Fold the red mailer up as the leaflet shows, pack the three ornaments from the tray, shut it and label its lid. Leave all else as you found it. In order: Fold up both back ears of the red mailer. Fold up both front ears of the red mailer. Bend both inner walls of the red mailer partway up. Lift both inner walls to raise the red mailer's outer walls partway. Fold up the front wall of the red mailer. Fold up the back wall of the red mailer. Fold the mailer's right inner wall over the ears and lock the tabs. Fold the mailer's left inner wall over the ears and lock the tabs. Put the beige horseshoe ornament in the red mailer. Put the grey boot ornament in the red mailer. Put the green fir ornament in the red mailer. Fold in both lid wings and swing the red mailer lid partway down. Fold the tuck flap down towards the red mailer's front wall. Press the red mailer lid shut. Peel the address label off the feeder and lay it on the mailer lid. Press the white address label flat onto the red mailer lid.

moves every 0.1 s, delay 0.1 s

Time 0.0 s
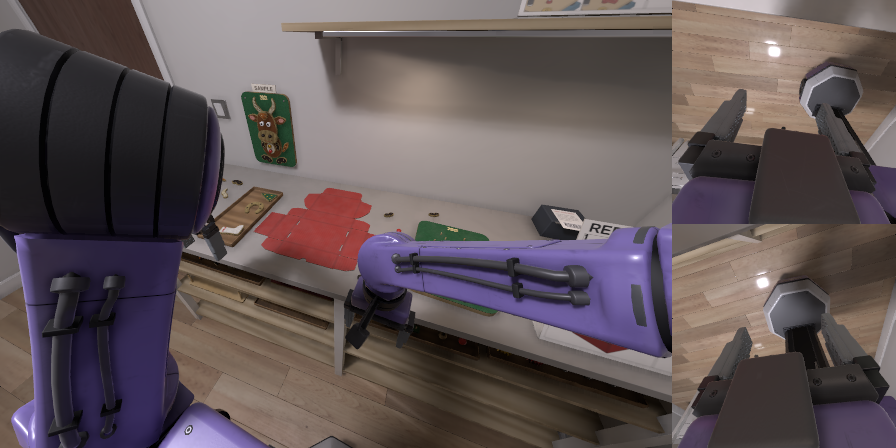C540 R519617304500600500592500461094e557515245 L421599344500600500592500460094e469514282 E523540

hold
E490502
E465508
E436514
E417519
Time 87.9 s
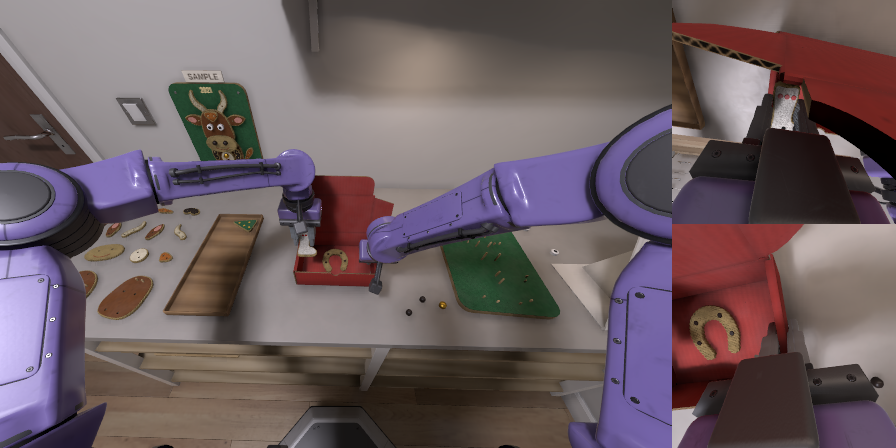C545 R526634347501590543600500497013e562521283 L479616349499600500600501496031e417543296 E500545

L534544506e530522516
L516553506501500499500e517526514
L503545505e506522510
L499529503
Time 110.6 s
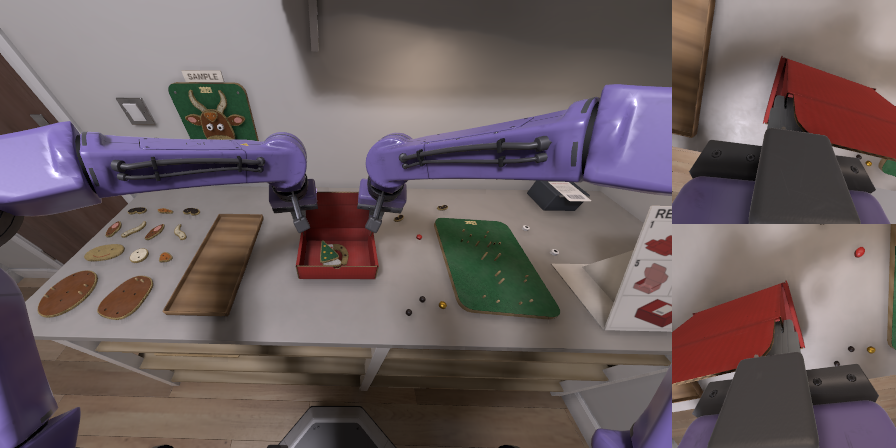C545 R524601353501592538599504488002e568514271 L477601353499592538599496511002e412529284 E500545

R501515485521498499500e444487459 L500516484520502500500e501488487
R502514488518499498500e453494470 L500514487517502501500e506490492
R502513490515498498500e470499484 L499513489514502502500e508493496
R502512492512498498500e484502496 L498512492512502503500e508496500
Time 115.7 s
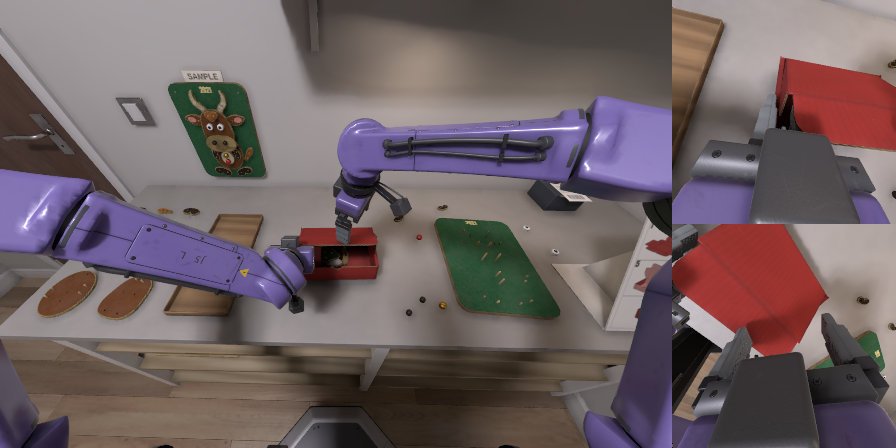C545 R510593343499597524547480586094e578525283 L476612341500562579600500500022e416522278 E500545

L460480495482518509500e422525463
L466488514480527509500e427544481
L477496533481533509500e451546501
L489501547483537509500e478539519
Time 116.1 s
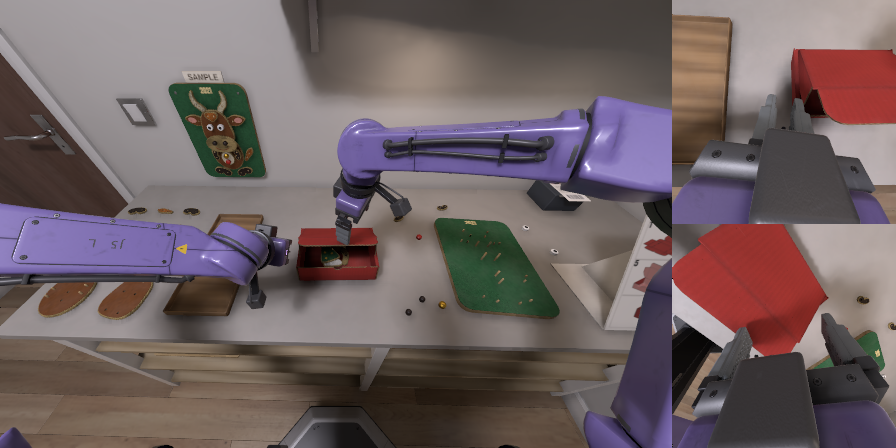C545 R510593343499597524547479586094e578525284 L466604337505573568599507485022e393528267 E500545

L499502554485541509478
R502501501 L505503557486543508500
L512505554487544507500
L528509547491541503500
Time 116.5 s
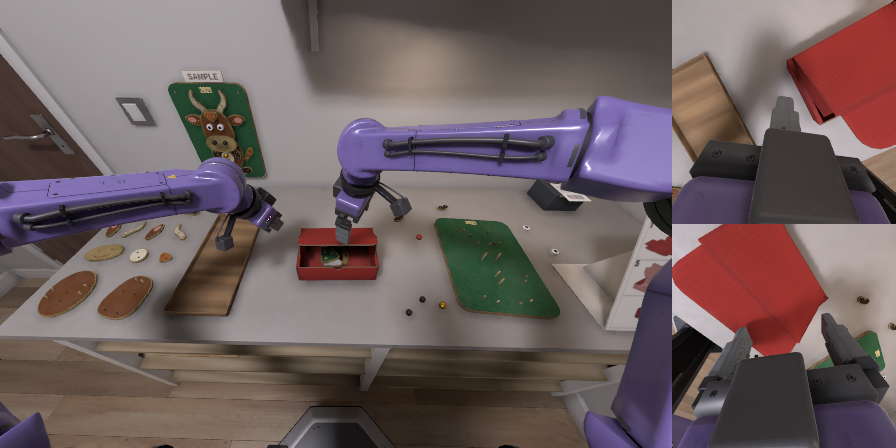C545 R510593343499597524547480586094e578524283 L463604356524589540575509435000e390540277 E500545

R500500500502500500500 L544513539495537500500e544531551
R500498500507500500500 L555516532498533498500
R500496499513500500500 L558518528499531497500
R501494498517500501500e508489484 L559521525499530497500
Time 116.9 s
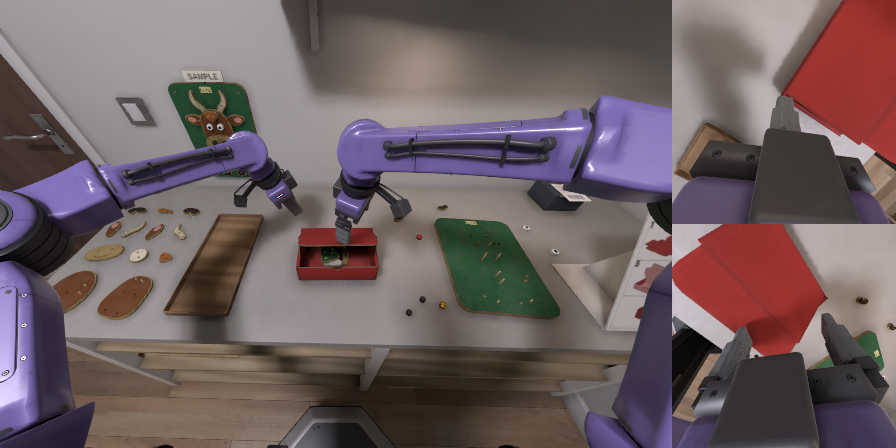C545 R510593343499597526547477585094e578524282 L475608371536592516536502407000e406551295 E500545

R501493497519499501500e509488482 L557526519499526497500
R501493496519499501500e506488480 L552537508500516499500
R500493496519500500500e501487480 L544542497500507500500
R500494496517500500500e499488481 L531536488
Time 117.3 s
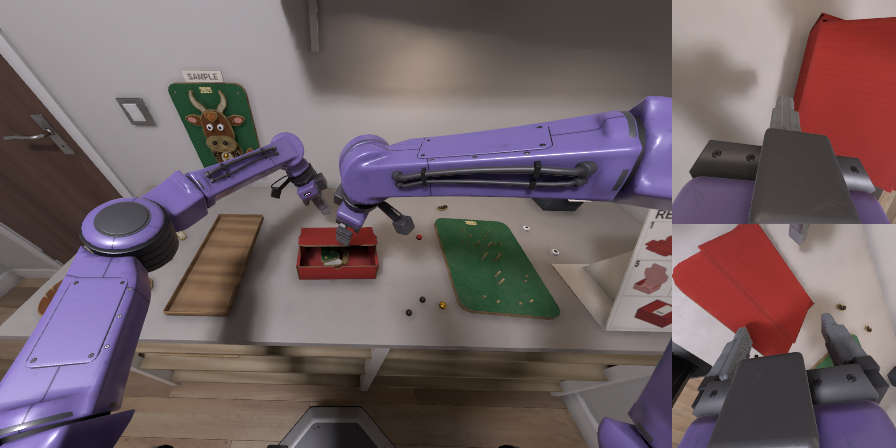C545 R510591342498588547547459578094e581520276 L495618378542591501505499400000e428563306 E500545

R499496496516500500500e496488484 L519523485
R500503496515500500500e494490487 L509512488501500500500
R500510496515500500500e494495495
R500517495514500501500e494500502
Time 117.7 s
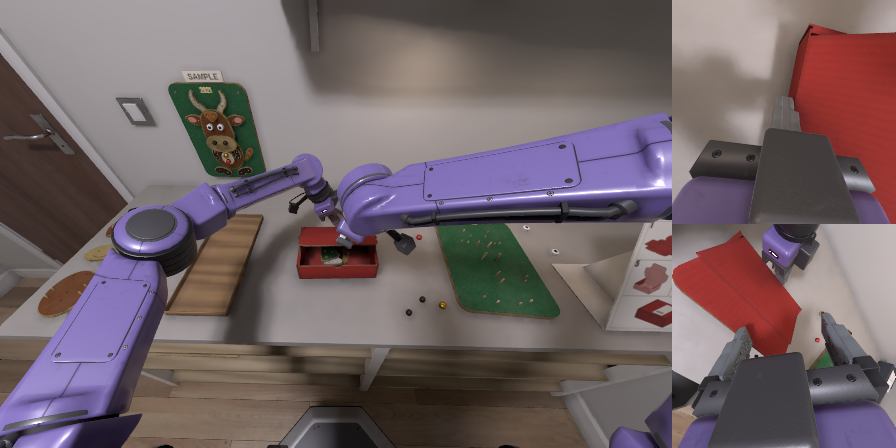C545 R510589341498576565547444568094e580515270 L504628375542591501504500400000e431567307 E500545

R500522496512500501500e491501506
R500526497509500500500
R501527500507501500500 L502502498
R501526505
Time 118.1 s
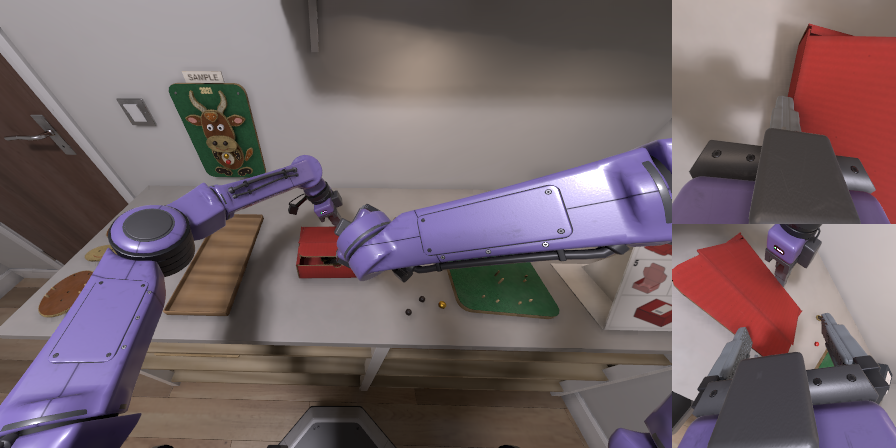C545 R510596337496567574548436560094e578515271 L504628375542591502504501400000e430567308 E500545

R501524510502501500500
R501522514499501499500
R500520517495501499500
R500519520486501498500e503516521
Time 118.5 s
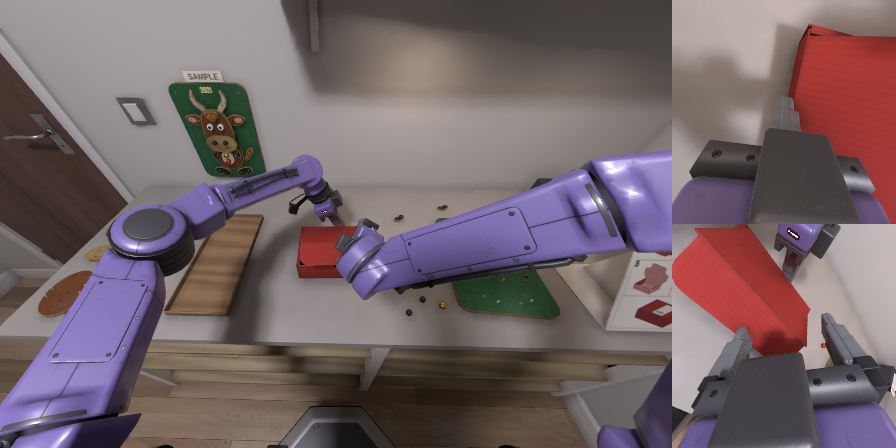C545 R510605338496566575548435559094e574516274 L504628375542591502504500400000e431566307 E500545

R500516520480501499500
R500510514485500499500
R500505508493500500500
hold
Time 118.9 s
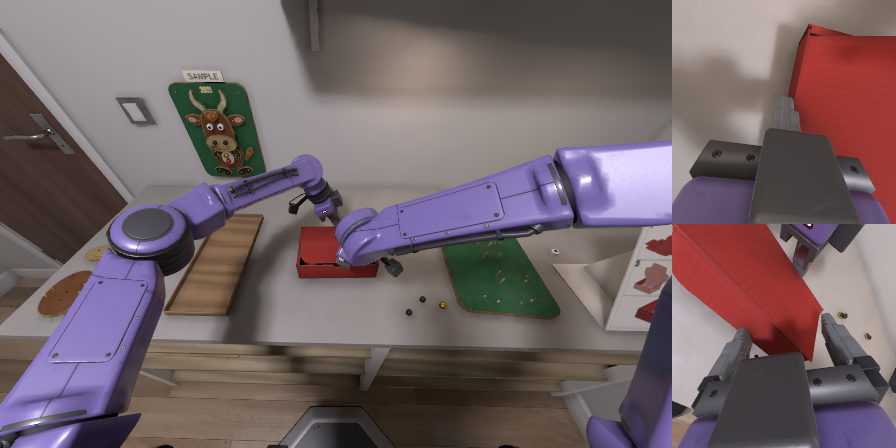C545 R510610344498579561547447571094e575522281 L504627374542591502504500400000e431566307 E500545

hold
hold
R498509507485503499490e499513515
R495516510472504499485e497526528
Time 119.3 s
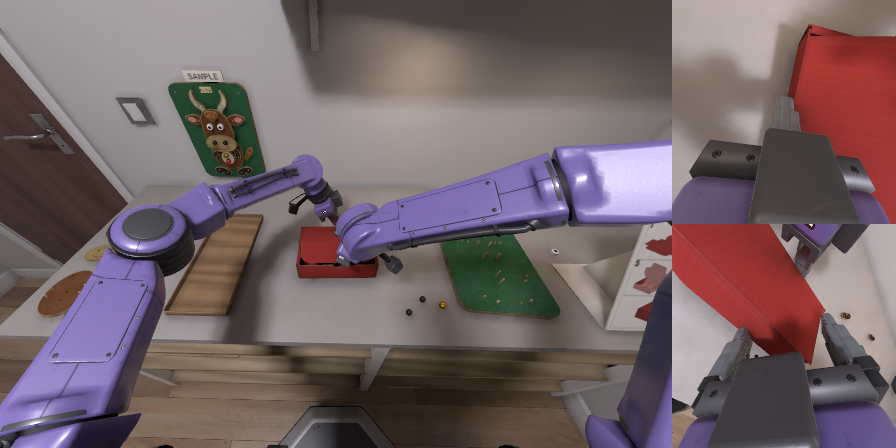C545 R510611344497580560547448572094e576522281 L504627375542591502504500400000e431566307 E500545

R494520508474503500500e496526528
R496519503e494516516
R498515499e495506506
R499513497500501500496e496504504
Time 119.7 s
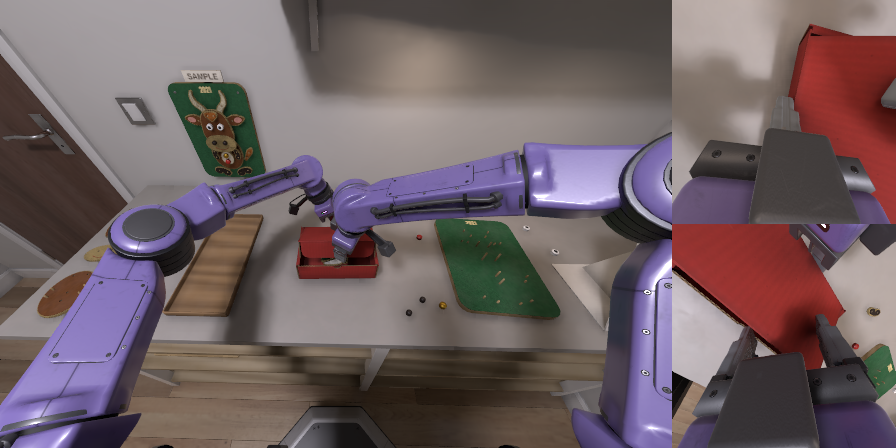C545 R508616346499593536549469581080e575530289 L504628374542591502504500400000e431566307 E500545

R499511497495501500500
R500510496489501501500
R501509493484500501500
R503510491482500501517
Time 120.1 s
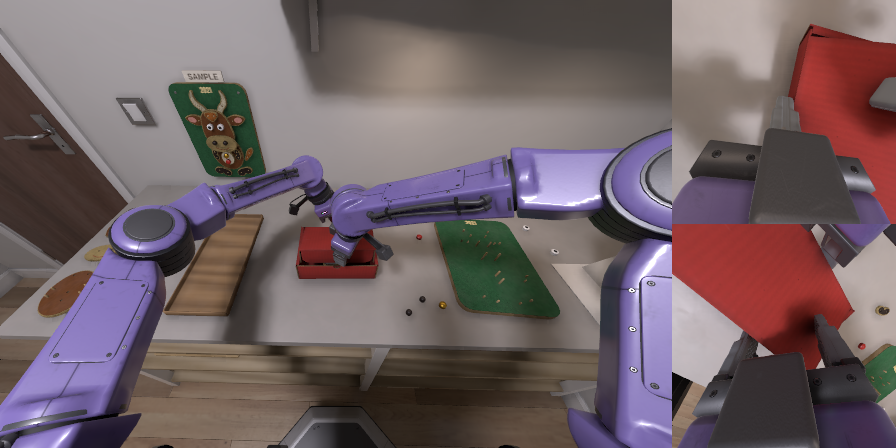C545 R508620345501595532549471583077e574531291 L504628374542591502504500400000e431567307 E500545

R504510492479501501500
R502509494477501501500
R501510497480500501500
R500512498486500501500
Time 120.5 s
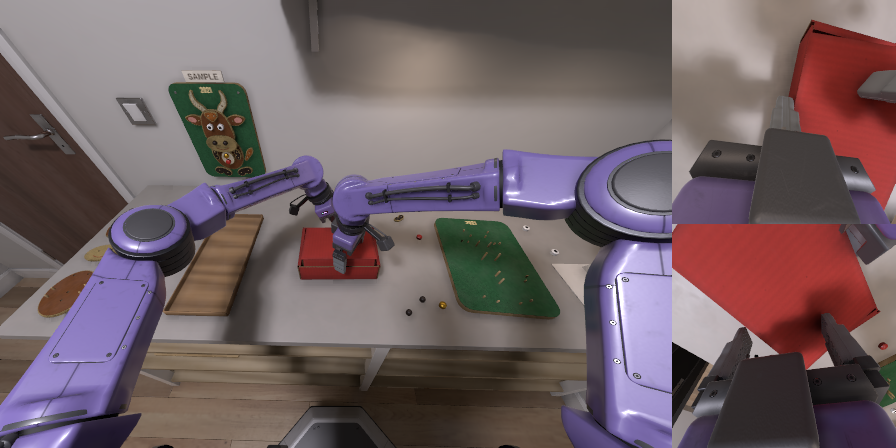C545 R509622342501600509549492587094e574537295 L504628374542591501504500400000e431567307 E500545

R500509499492500501500
hold
hold
R500502499499500500500
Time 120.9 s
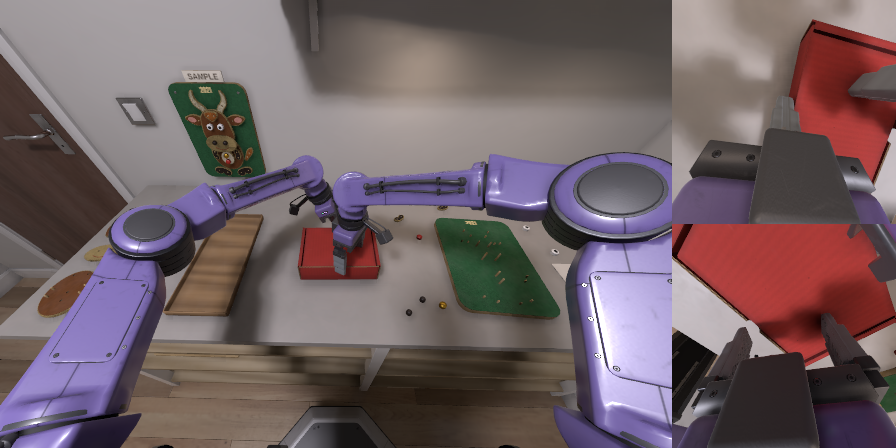C545 R509625342500600497549502587094e573541297 L504628374542591501504500400000e431567307 E500545

hold
R500500499 L499499501
R500491500e503501500 L497491504
R500479500499499500460 L492481508
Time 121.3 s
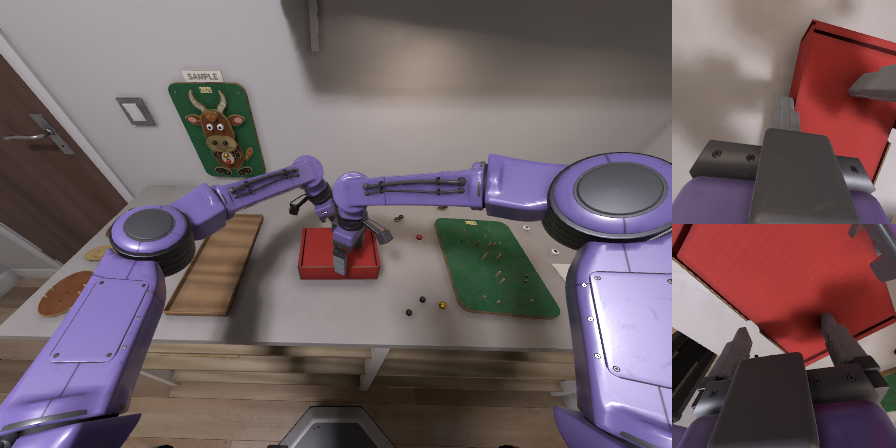C545 R509625342501600497549502587094e573541297 L504628374542591501504499400000e431567307 E500545

R503464504500495501460 L484469510
R507453507501489500460 L474462509500500500540
R511449512501482500465 L465461504500500500540
R513450515501478500500e509494494 L460463500500500500540
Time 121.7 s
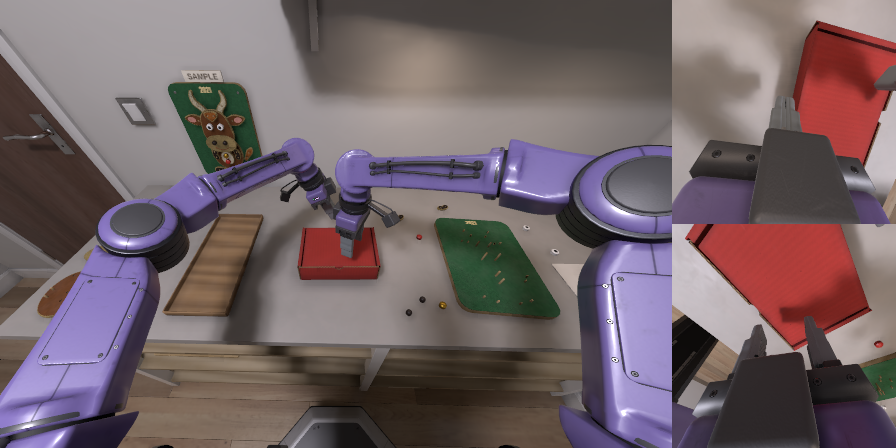C545 R510614343500600498544502590052e574538295 L499619377542591501504500400000e430563306 E500545

R512459514501479500500e509498496 L458465496500500500514
R510469511501483501500 L459467495
R506482506501490500500 L465472495
L474479496e483495493
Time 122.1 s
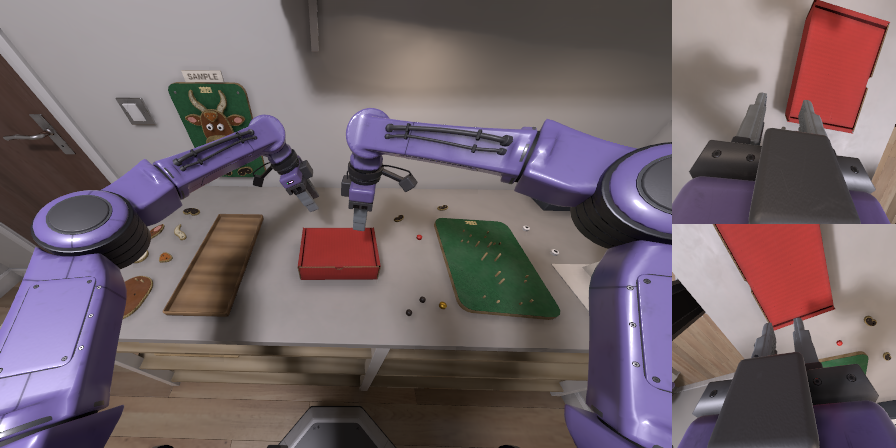C545 R514598348500600499520501598026e577536293 L484606376542591502504500400045e419557303 E500545

L485488498
R500501501
hold
hold
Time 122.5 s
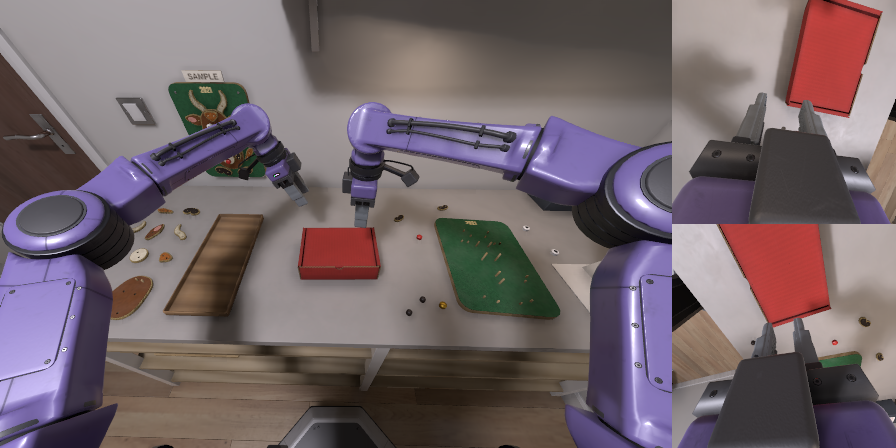C545 R515596348500600500516500599026e578536293 L477600376542591501504500400045e415555301 E500545

hold
hold
L501498500500500499500
L505494500500498495500
L511486500500496489500e493497496
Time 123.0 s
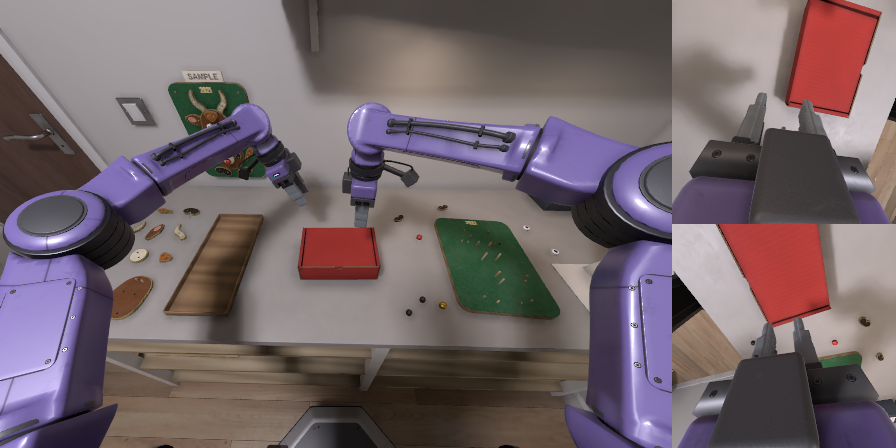C545 R515596349500600500516500599026e577536293 L478599376543590501504500400045e415555301 E500545

L516477500499493482500e489495494
L519466502499490475500e485494492
L520454504498487469500e480494489
L517442508498484463500e476494486
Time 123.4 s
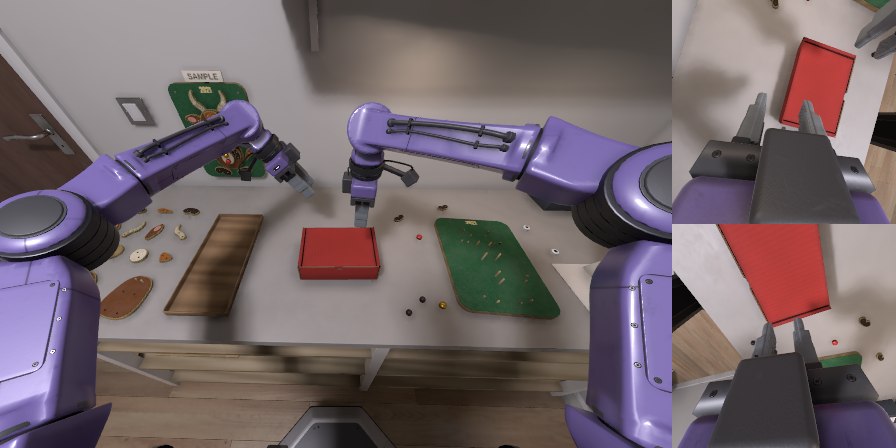C545 R515596349500600500516500599026e577536293 L483592376559580504511497401045e411554299 E500545

L510430512497480459500e474494485
L499420518495476456500e471496481
L485415523493472454500e470495478
L468415528490469452500e469496476
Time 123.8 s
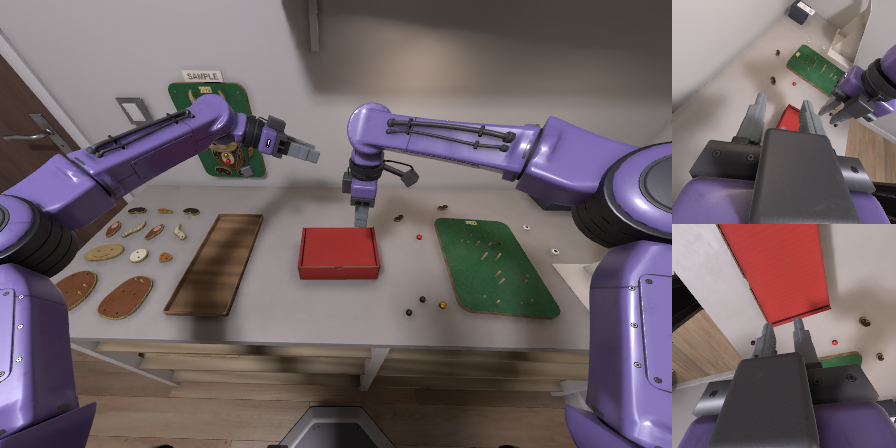C545 R515596349500600500516500599026e577536293 L487565381589538523533480408045e402551293 E500545

L450421531487466452500e468498473
L433433532483464453500e468501472
L421451530479464455500e469503470
L413472526474465458500e472503471
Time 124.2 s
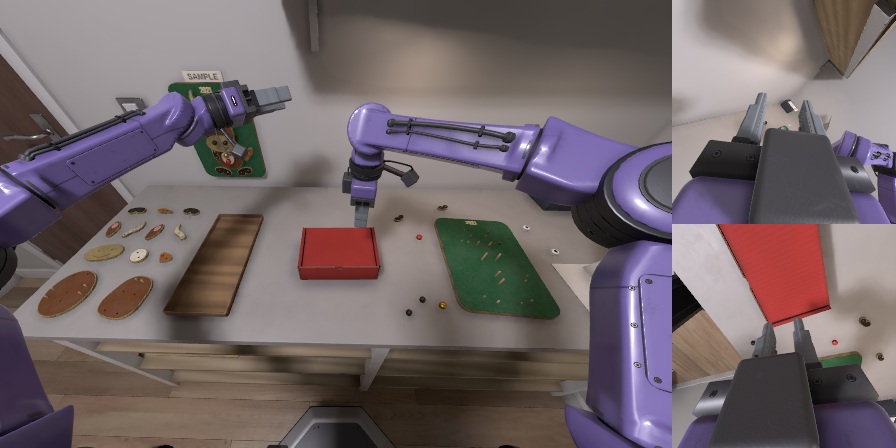C545 R515596349500600500516500599026e577536293 L468537392581493559545441432045e391550284 E500545

L413493519471467461500e474506471
L419511510469471464500e476508472
L429527501467475468500e478510474
L441536494467479472500e481510476
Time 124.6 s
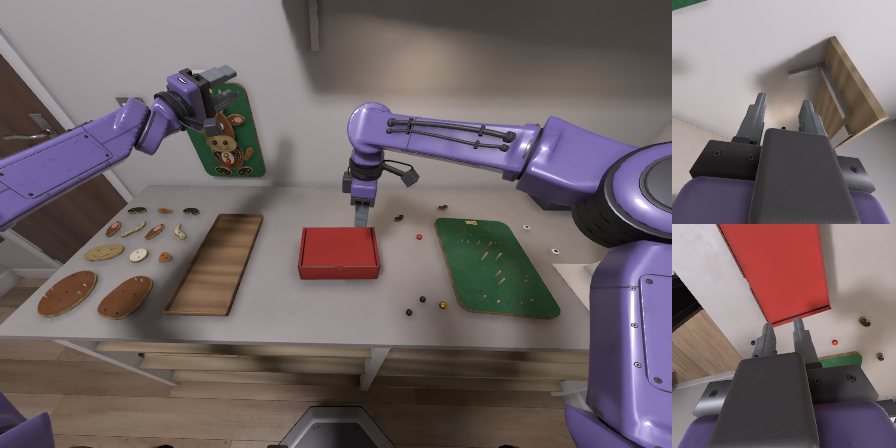C545 R515596349500600500516500599026e577536293 L438535398545490589526406476045e382551274 E500545

L456542488468484476500
L469542483472489479500
L480537482476492483500
L487530483481495487500
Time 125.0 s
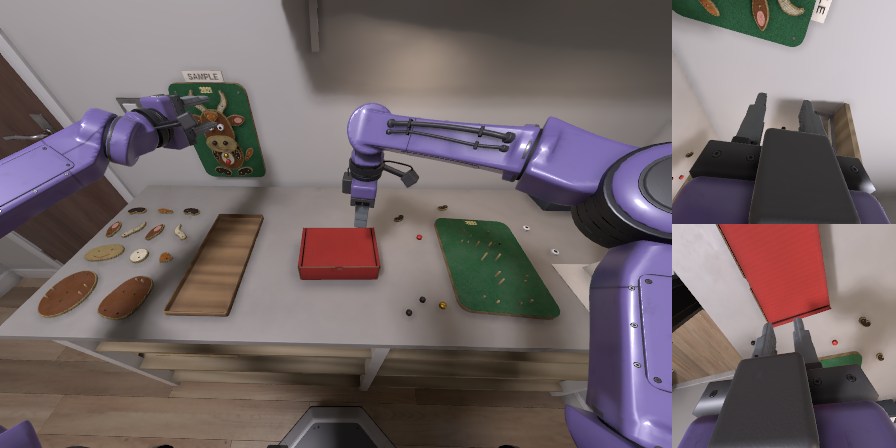C545 R515596349500600500516500599026e578536293 L423548394529512595499401513045e376555266 E500545

L493521487486497491500
L497512492491498495500
hold
hold
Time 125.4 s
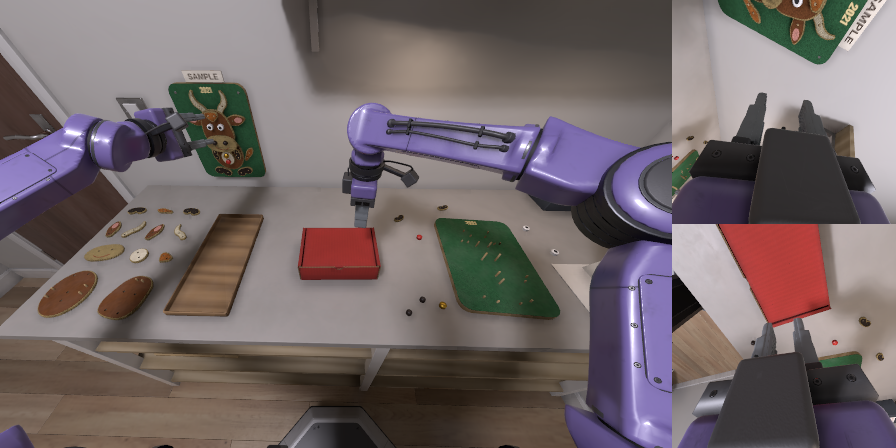C545 R515596349500600500516500599026e578536293 L419557389526527592485407532045e373556262 E500545

hold
L500500500
L500500500
hold
B500500496
B500500489
B500500481
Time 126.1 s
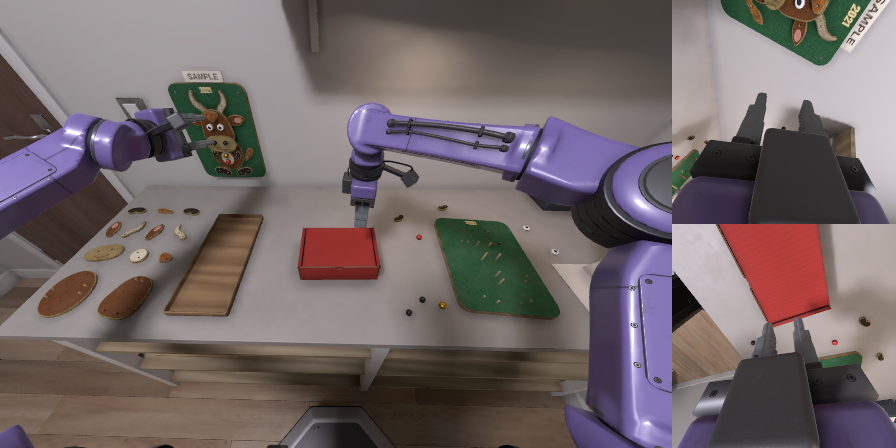C545 R515596349500600500516500599026e578536293 L419558389526528592485407533045e373556262 E500545

B500500474
L502500501 B500500468
R501500500 B500500461
B500500455
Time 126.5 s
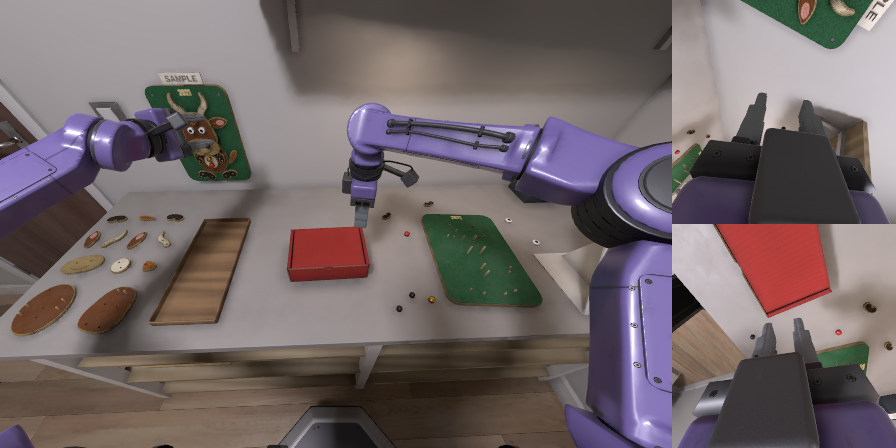C545 R515596349500600500516500599026e578536293 L419558389526528592485407533045e373556262 E500545

L501499500500501500500 B500500449
R502500499 L502499500 B500500444
B500500438
B500500434
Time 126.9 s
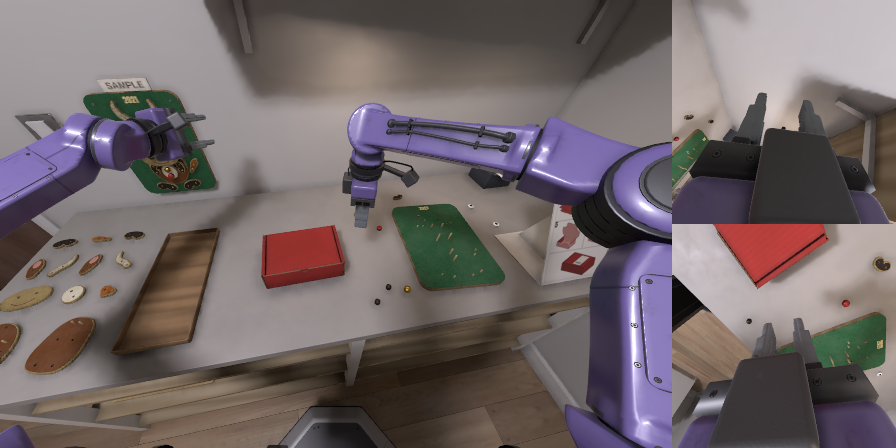C545 R515596349500600500516500599026e579536291 L420557389527528592485407533045e375556265 E500545

B500500429
L501500500 B500500425
B500500422
B500500419
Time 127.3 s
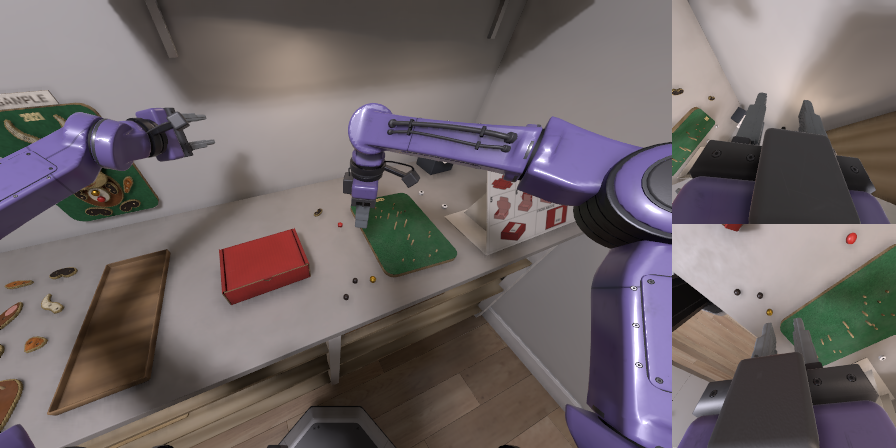C545 R515596348500600500516500599026e578536293 L420557389527528592485407533045e374556262 E500545

B500500417
B500500414
R501499500500501500500 B500500413
B500500412
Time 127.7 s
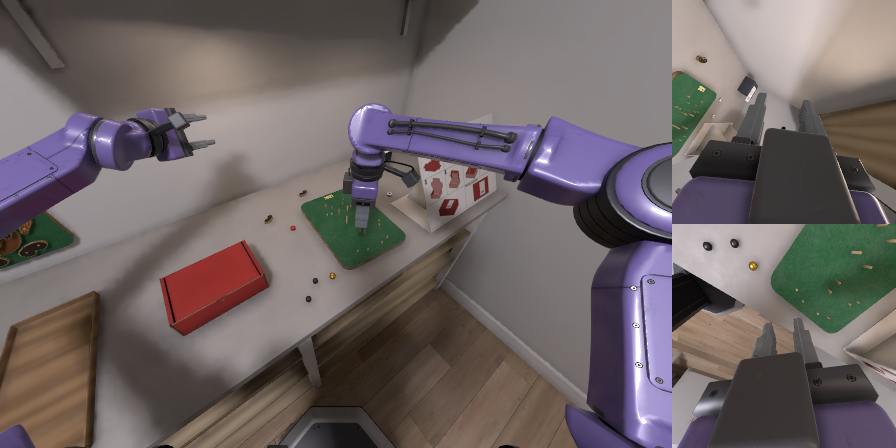C545 R515596348500600500516500599026e578536293 L420558390527528592485407533045e374556262 E500545

B500500412
B500500413
R500500499 B500500414
B500500415
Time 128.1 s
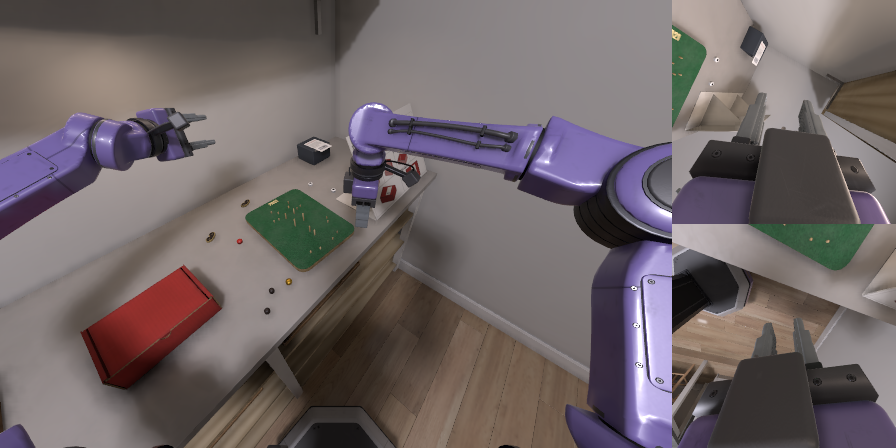C545 R515596348500600500517500599026e578536293 L420558390527528592485407533045e374556262 E500545

B500500417
B500500420
B500500424
B500500427
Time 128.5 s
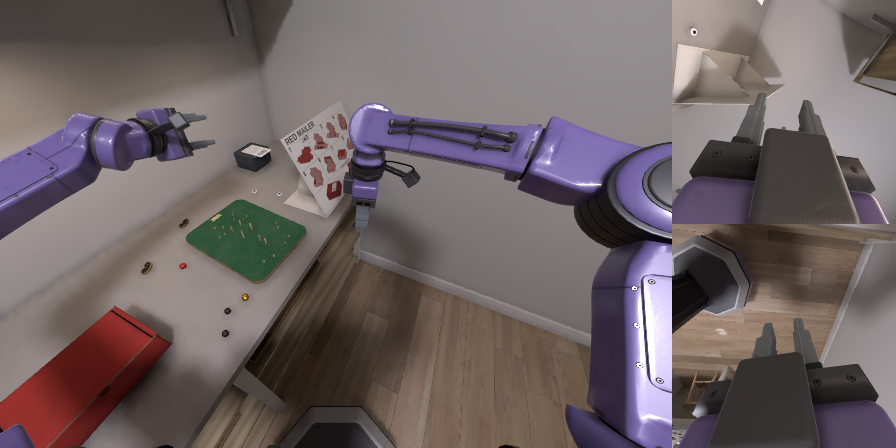C545 R515596348500600500517500599026e578536293 L420558390527528592485407533045e374556262 E500545

B500500431
B500500436
R499500500 B500500442
B500500447
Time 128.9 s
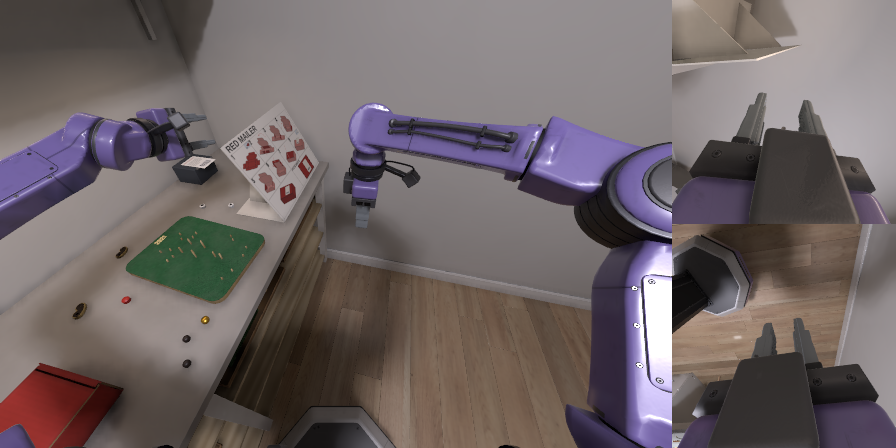C545 R515596348500600500517500599026e580536291 L420558390527528592485407533045e375556265 E500545

L499500499 B500500453
B500500459
L499500499 B500500465
B500500471
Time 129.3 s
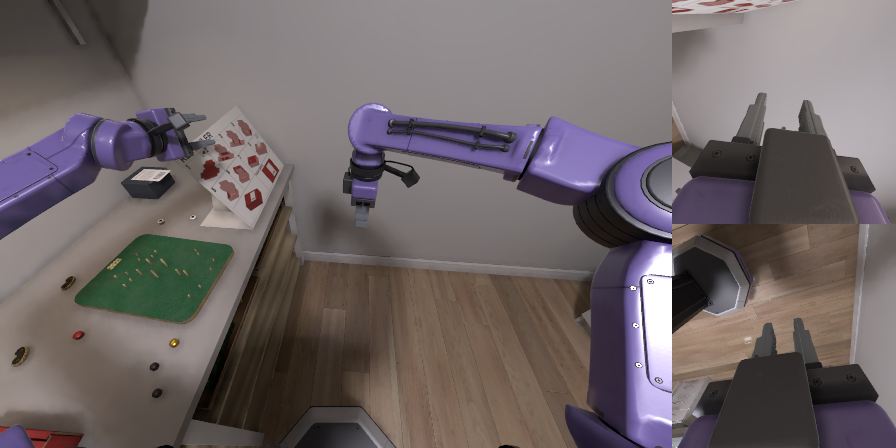C545 R515596348500600500517500599026e578536293 L420558389527528592485407533045e373556262 E500545

R499499500500499500500 L499500499 B500500478
B500500486
R498500500 L498500499 B500500493
B505500498
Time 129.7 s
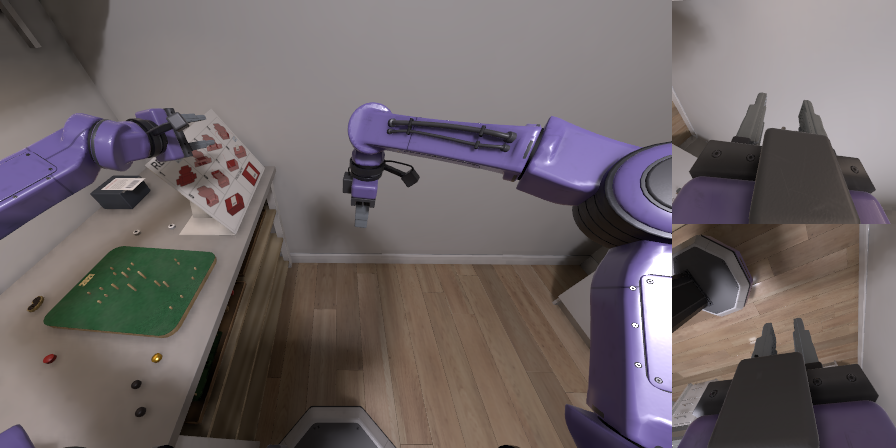C545 R515596348500600500517500599026e578536293 L420558389527528592485407533045e373556262 E500545

B516500500
B532500501
B546500500
R501503505 B554500500
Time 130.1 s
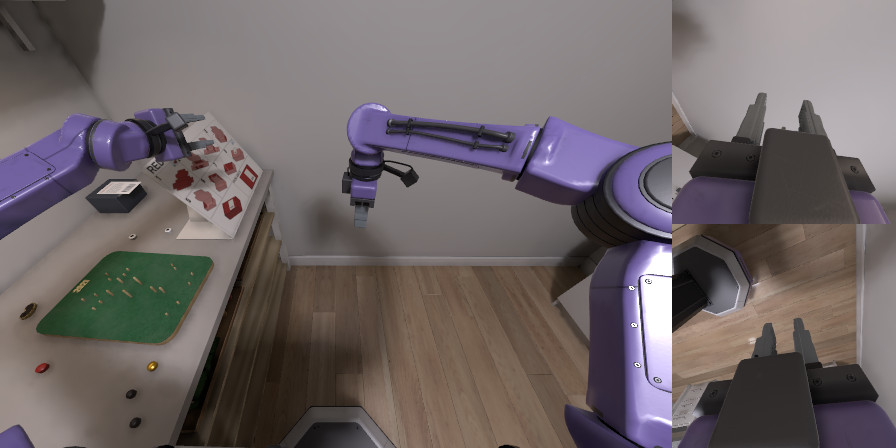C545 R515596349500600500516500599026e577536295 L419557390527527592485406532045e373557264 E500545

B557500500
B553500500
B545500500
B531500500
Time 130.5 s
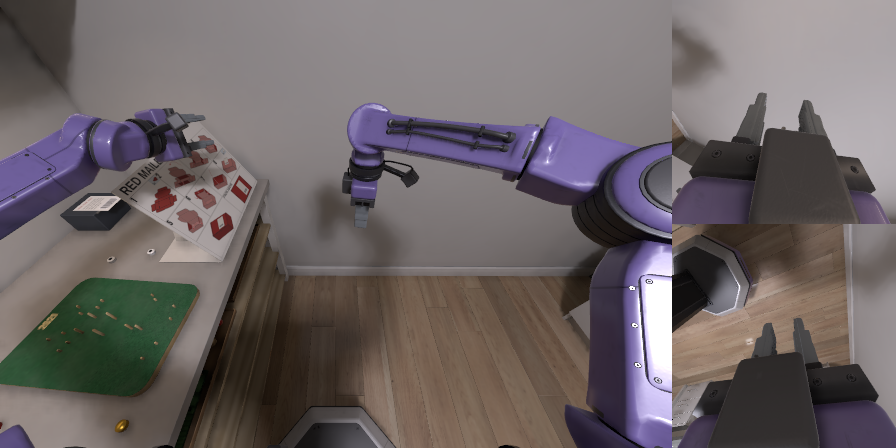C545 R515597348500600499516501599026e578536292 L419558389527528592485407533045e373556261 E500545

B515500500
hold
L500495494501499500500
hold
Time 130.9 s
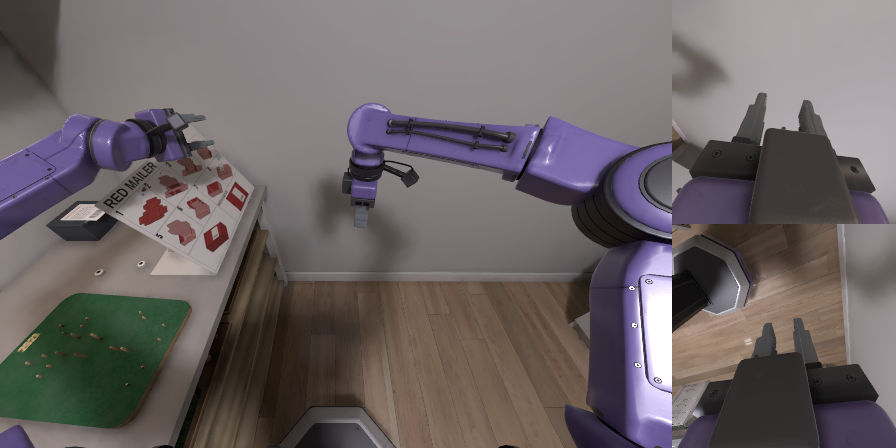C545 R515597348500600499516501599026e577536292 L419558389527529592485407533045e373556260 E500545

hold
hold
L500501501
hold
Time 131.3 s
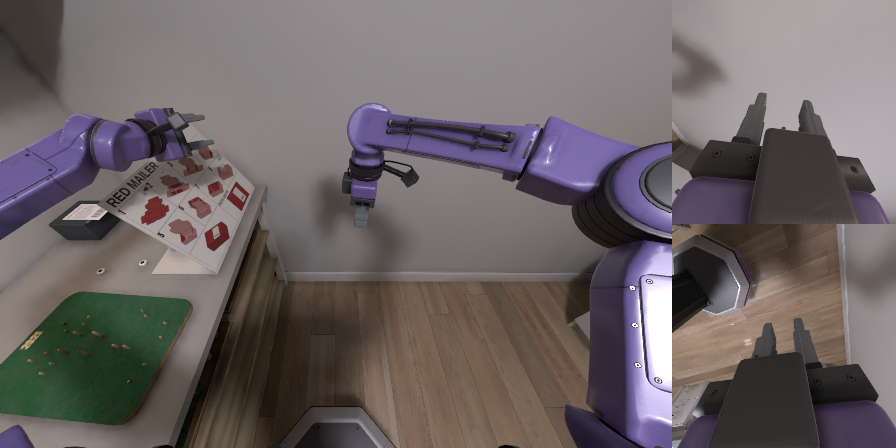C545 R515596348500600500516500599026e577536293 L419558389526528592485407533045e373556261 E500545

hold
hold
hold
L487500500500497500500
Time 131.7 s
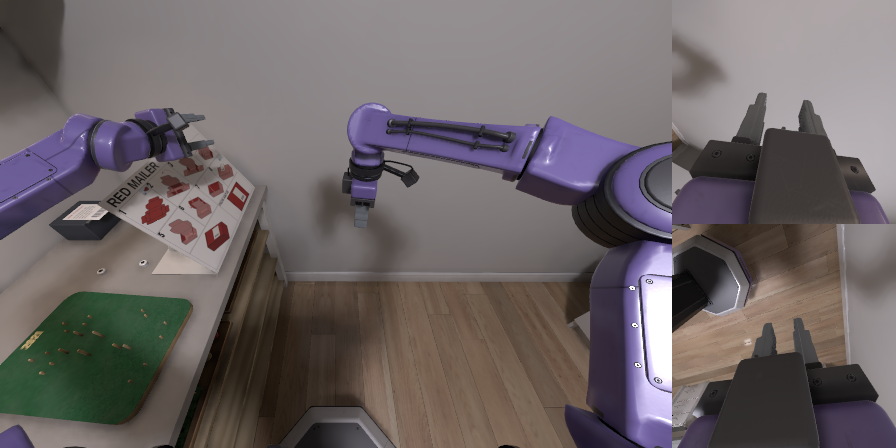C545 R515596349500600500516500599026e577536293 L419557389526528592485407532045e373556262 E500545

L472499499500494500500
L453498498500490500500
L441497498500488500500
L433498498500486500500
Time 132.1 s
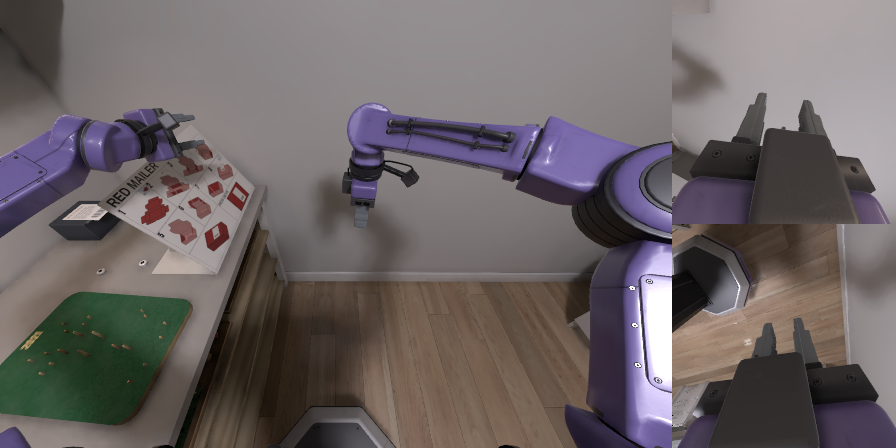C545 R515596348500600500516500599026e577536293 L411557389520528594483407531045e372558260 E500545

L431498498500485500500
L432498498500485500500
L432498498500485500500
L432498498500485500500
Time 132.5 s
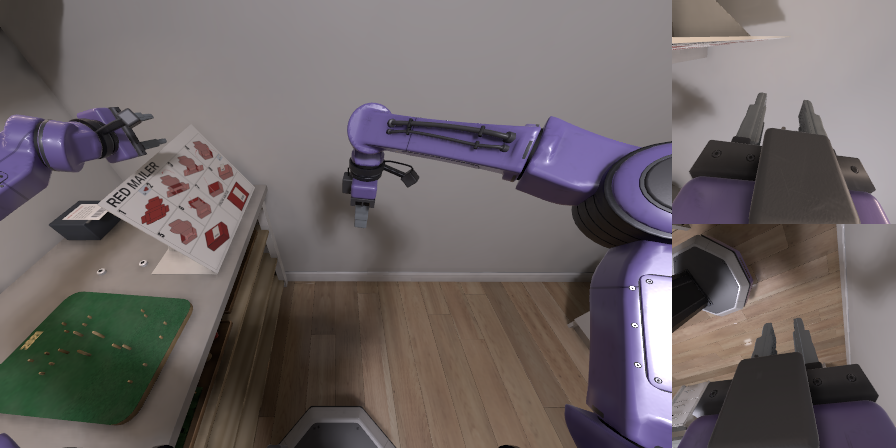C545 R515596348500600500516500599026e578536293 L386557388503528596477407528045e370561255 E500545

L432498498500485500500
L432498498500485500500
L432498498500485500500
L432500498500484500500
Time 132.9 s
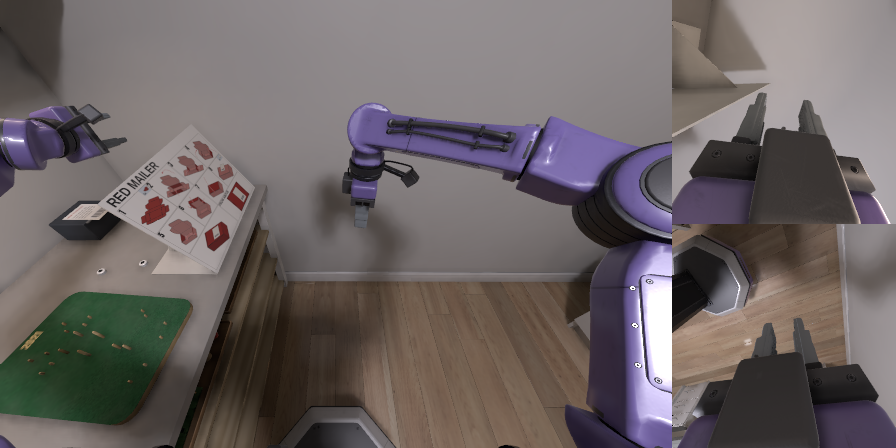C545 R515596348500600500516500599026e578536293 L364556388488528595473407524045e369562254 E500545

L433504496500484501500
L436515493500484501500
L441526490500484501500
L452540487500486500500
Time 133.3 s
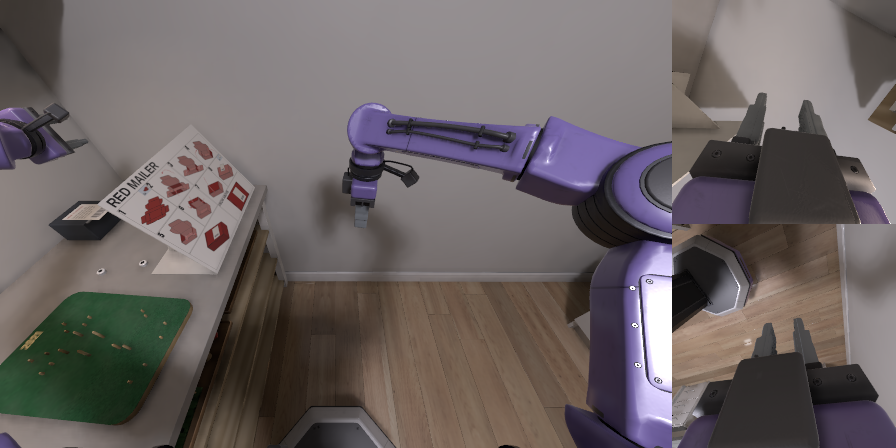C545 R515596348500600500516500599026e577536293 L336558386468528590469407518045e370561256 E500545

L464551484500488500500
L476560483500490500500
L484563484500490500500
L489565486500488500500
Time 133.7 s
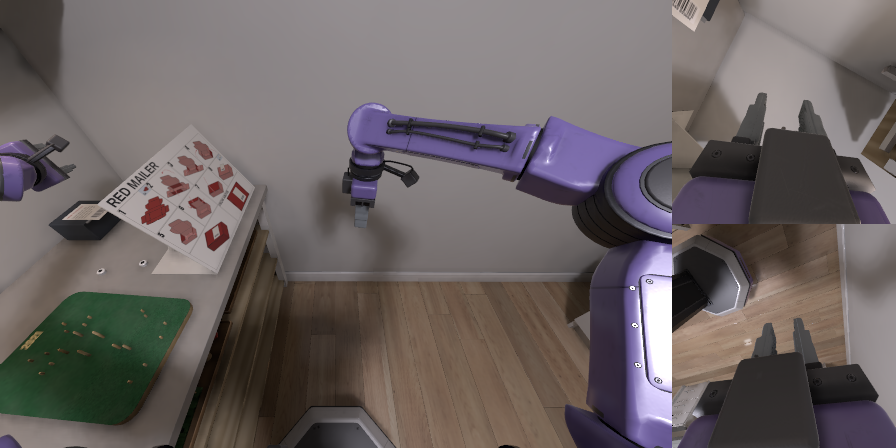C545 R515596348500600500516500599026e578536293 L322572382455528585467407513045e368566254 E500545

L492566489500486500500
L495567493500483500500
L499565496500482500500
L501555499501484500500
